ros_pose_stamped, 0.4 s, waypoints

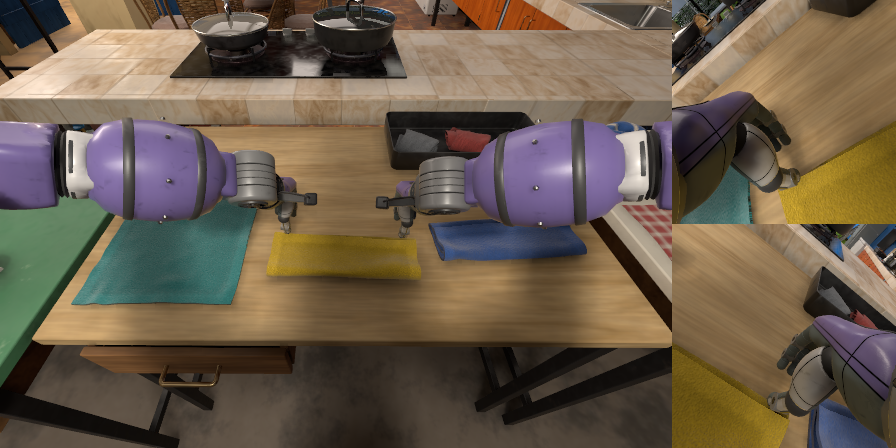R 578 -138 838, 0 0 -100, 100 -3 0, 32, tips 15 23 124, 21 70 125, 4 71 125, -13 71 121. L 589 101 838, -1 1 -100, -100 4 1, 32, tips 15 -23 124, 21 -71 126, 4 -70 126, -13 -71 121. Base. Head 0 49. Camera 167 0 1305, 66 0 -75, 0 -100 0
right_pose: {position: {x: 0.5781, y: -0.1376, z: 0.8380}, orientation: {x: -0.719, y: -0.695, z: 0.002, w: 0.001}}
right_gripper: {position: 0.0321}
right_thumb: {thumb_x: 0.0153, thumb_y: 0.0232, thumb_z: 0.1241}
right_index: {index_x: 0.0211, index_y: 0.0700, index_z: 0.1250}
right_middle: {middle_x: 0.0040, middle_y: 0.0706, middle_z: 0.1251}
right_ring: {ring_x: -0.0125, ring_y: 0.0710, ring_z: 0.1214}
left_pose: {position: {x: 0.5892, y: 0.1011, z: 0.8381}, orientation: {x: 0.694, y: -0.720, z: -0.005, w: 0.001}}
left_gripper: {position: 0.0324}
left_thumb: {thumb_x: 0.0150, thumb_y: -0.0231, thumb_z: 0.1241}
left_index: {index_x: 0.0210, index_y: -0.0707, index_z: 0.1256}
left_middle: {middle_x: 0.0043, middle_y: -0.0704, middle_z: 0.1256}
left_ring: {ring_x: -0.0128, ring_y: -0.0712, ring_z: 0.1213}
base: {forward: 0.0000, left: 0.0000, turn_left: 0.000}
head: {pan: 0.001, tilt: 0.850}

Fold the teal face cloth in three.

right_pose: {position: {x: 0.6013, y: -0.1386, z: 0.8411}, orientation: {x: -0.719, y: -0.695, z: 0.001, w: 0.000}}
right_gripper: {position: 0.0326}
right_thumb: {thumb_x: 0.0153, thumb_y: 0.0233, thumb_z: 0.1241}
right_index: {index_x: 0.0207, index_y: 0.0706, index_z: 0.1248}
right_middle: {middle_x: 0.0041, middle_y: 0.0708, middle_z: 0.1250}
right_ring: {ring_x: -0.0124, ring_y: 0.0714, ring_z: 0.1211}
left_pose: {position: {x: 0.6111, y: 0.1006, z: 0.8410}, orientation: {x: 0.694, y: -0.720, z: -0.004, w: 0.000}}
left_gripper: {position: 0.0328}
left_thumb: {thumb_x: 0.0149, thumb_y: -0.0231, thumb_z: 0.1241}
left_index: {index_x: 0.0212, index_y: -0.0707, index_z: 0.1254}
left_middle: {middle_x: 0.0045, middle_y: -0.0709, middle_z: 0.1258}
left_ring: {ring_x: -0.0128, ring_y: -0.0705, ring_z: 0.1216}
base: {forward: 0.0000, left: -0.0001, turn_left: 0.000}
head: {pan: 0.002, tilt: 0.849}
